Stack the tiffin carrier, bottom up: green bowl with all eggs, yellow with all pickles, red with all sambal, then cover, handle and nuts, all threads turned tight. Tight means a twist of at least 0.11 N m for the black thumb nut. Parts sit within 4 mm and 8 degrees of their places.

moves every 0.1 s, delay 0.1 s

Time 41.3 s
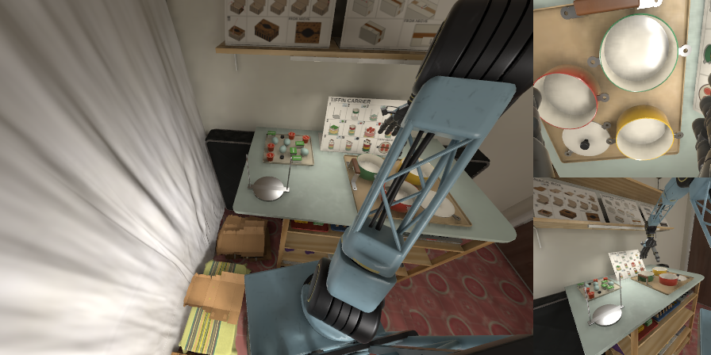C548 R641625411500600499533501595152t500401672i530596675m500596675r470596675e575520322

R501529506501519500500
R500530506501519500500
R499530506500518499500
R499534506500518499500
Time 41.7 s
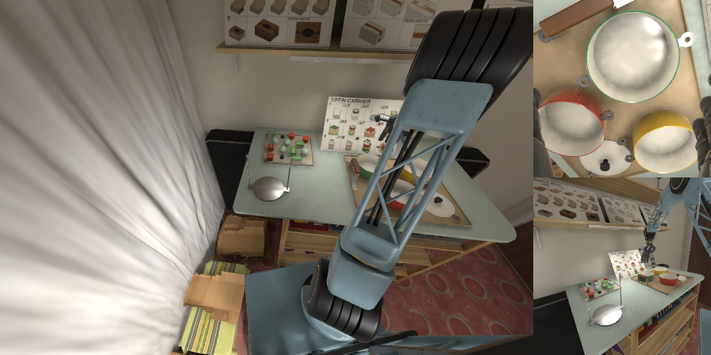C548 R641639414500600499560501580152t500401672i530596675m500596675r470596675e576524330

R498534506500517500500
R498528503500512500500
R500518501501506500500
R499509500501502500500
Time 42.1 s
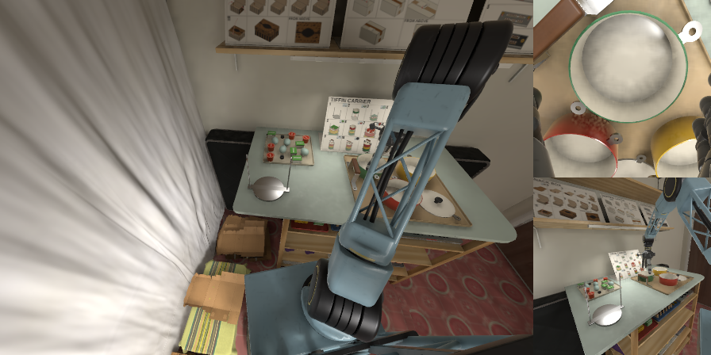C548 R641650415500600499573501569152t500401672i530596675m500596675r470596675e576528335

hold
hold
hold
R496494499
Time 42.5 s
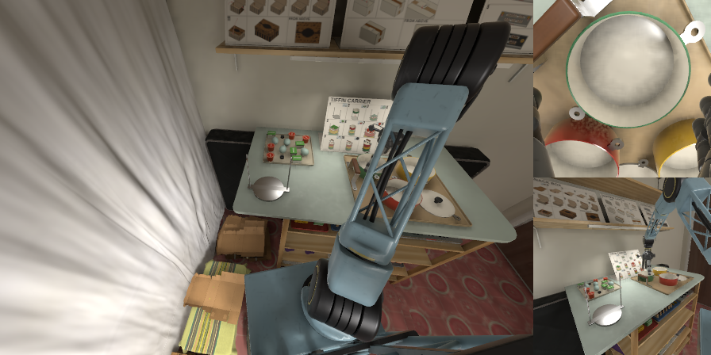C548 R641651415500600500573500568152t500401672i530596675m500596675r470596675e576528336

R492487498
R484475495
R481469496
R491473507
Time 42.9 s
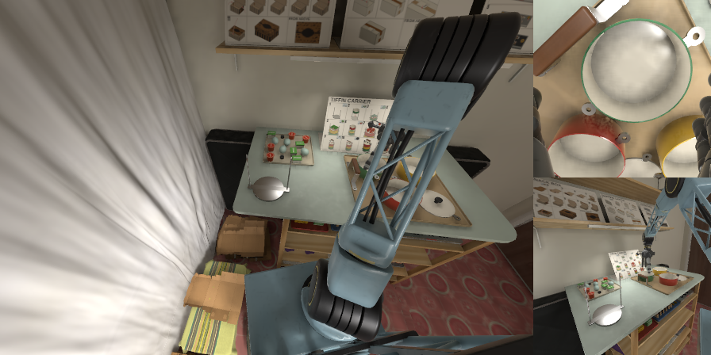C548 R636644414500600500573500568152t500401672i530596675m500596675r470596675e574525332

R505488518500500500500
R511514519
R507532511
R502532504
